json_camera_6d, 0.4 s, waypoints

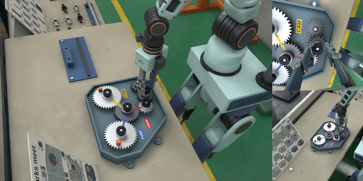R 39 -16 980, -7 65 76, 71 -50 49, 40. Base. Camera 828, 7 -65 -75
{"arm": {"position": [0.039, -0.016, 0.980], "rotation": [-0.699, -0.572, 0.429, 0.712, -0.501, 0.491], "gripper": 0.040}, "base": [0.000, 0.000, 0.000]}

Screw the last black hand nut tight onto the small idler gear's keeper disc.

{"arm": {"position": [0.039, -0.015, 0.979], "rotation": [-0.700, -0.572, 0.428, 0.711, -0.498, 0.497], "gripper": 0.018}, "base": [0.000, 0.000, 0.000]}
